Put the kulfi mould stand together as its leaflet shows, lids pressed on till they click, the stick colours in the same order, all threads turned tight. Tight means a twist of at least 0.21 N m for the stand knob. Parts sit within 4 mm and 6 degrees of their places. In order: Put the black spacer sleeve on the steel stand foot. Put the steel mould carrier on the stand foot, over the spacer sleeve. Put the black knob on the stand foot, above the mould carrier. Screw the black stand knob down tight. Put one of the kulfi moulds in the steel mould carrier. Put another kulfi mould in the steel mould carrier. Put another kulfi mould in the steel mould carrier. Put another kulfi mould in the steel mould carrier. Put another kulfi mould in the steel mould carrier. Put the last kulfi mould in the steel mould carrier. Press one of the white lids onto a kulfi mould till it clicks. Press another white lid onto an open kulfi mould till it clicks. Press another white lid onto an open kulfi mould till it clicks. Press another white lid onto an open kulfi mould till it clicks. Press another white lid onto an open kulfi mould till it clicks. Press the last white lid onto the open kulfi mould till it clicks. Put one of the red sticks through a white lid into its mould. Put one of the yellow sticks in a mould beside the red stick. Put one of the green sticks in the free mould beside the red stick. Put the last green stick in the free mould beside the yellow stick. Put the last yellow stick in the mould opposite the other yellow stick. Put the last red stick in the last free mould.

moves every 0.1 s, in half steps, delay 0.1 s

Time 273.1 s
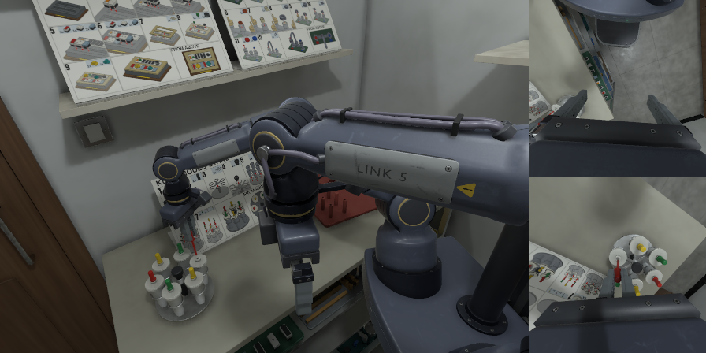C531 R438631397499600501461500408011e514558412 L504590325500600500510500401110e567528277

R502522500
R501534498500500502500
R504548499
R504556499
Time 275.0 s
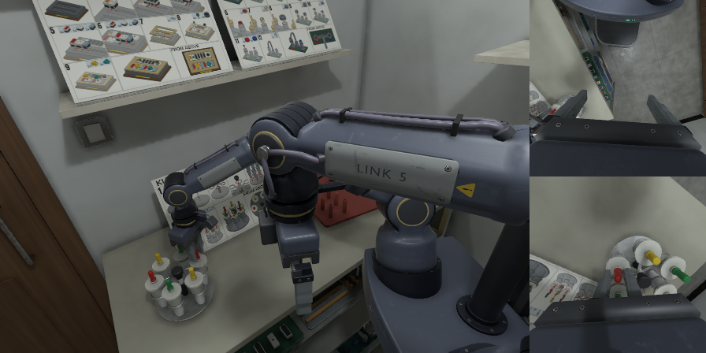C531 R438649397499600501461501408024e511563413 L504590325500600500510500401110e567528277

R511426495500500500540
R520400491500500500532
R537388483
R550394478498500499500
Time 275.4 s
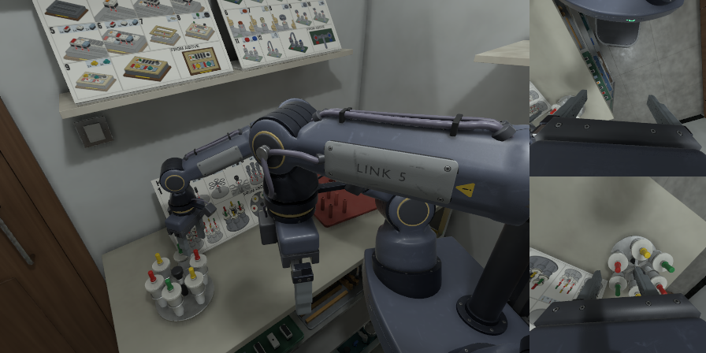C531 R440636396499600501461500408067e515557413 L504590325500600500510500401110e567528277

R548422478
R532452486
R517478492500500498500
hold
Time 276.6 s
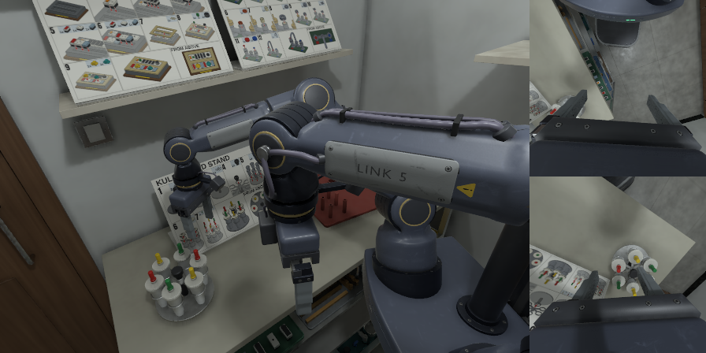C531 R448618392500600500461500408070e524548412 L504590325500600500510500401110e567528277

done
